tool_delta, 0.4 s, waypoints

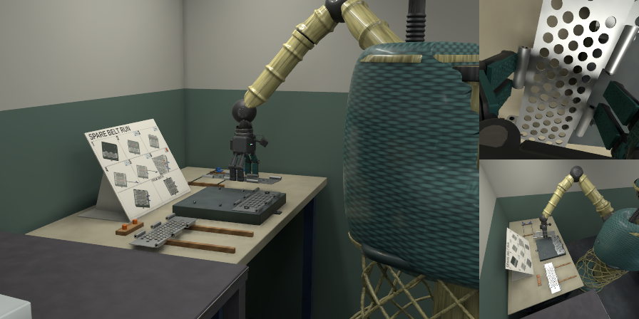R 17 424 1952, 1 100 -1, -48 0 -88, 99. Base. Camera 1348, 0 18 98, 100 0 0

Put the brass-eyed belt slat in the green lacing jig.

R509535498500500534490 B500500500
